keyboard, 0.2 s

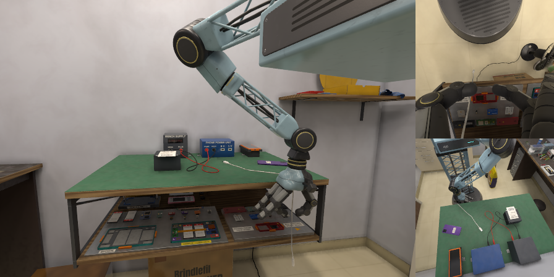R 305 355 636, -4 100 0, -100 -4 -6, 28, tips 0 -27 158, 30 122 159, 0 24 160, -30 119 162. Camera 1076, 0 12 99, 100 -1 0

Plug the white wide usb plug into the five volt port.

> r1 s6 ring 0 -1 1
